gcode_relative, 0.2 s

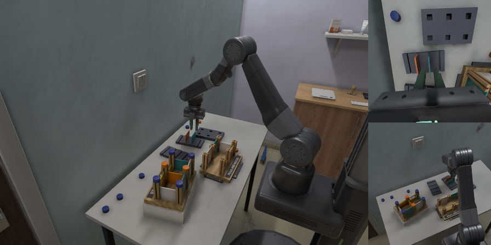R 592 -194 102, 0 0 -100, -99 -14 0, 20. Base. Camera 121 838 747, 41 -78 -47, -89 -46 1

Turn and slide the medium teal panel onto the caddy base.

G91 G1 X-0.4 Y0.9 Z-6.4
